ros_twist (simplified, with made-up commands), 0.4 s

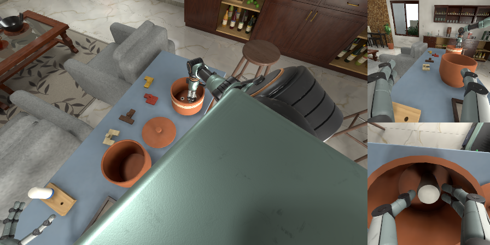R 473 -535 128, 0 0 -100, -39 92 0, 51, tips 0 -35 145, 12 33 146, -12 34 147. L 487 352 246, 45 -89 -9, -89 -45 2, 126, tips 0 75 145, 12 -74 147, -12 -74 147. Base. Camera 98 -47 915, 32 -34 -88, -73 -68 0

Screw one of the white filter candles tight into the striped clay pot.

right_twist: {linear: {x: 0.000, y: 0.002, z: -0.004}, angular: {x: 0.02, y: -0.01, z: 1.10}}
right_gripper: {position: 0.052}
right_thumb: {thumb_x: 0.000, thumb_y: 0.000, thumb_z: 0.000}
right_index: {index_x: 0.000, index_y: 0.000, index_z: 0.000}
right_middle: {middle_x: 0.000, middle_y: 0.000, middle_z: 0.000}
left_twist: {linear: {x: 0.000, y: 0.000, z: 0.000}, angular: {x: 0.00, y: 0.00, z: 0.00}}
left_gripper: {position: 0.126}
left_thumb: {thumb_x: 0.000, thumb_y: 0.000, thumb_z: 0.000}
left_index: {index_x: 0.000, index_y: 0.000, index_z: 0.000}
left_middle: {middle_x: 0.000, middle_y: 0.000, middle_z: 0.000}
cmd_vel: {linear: {x: 0.000, y: 0.000}, angular: {z: 0.000}}
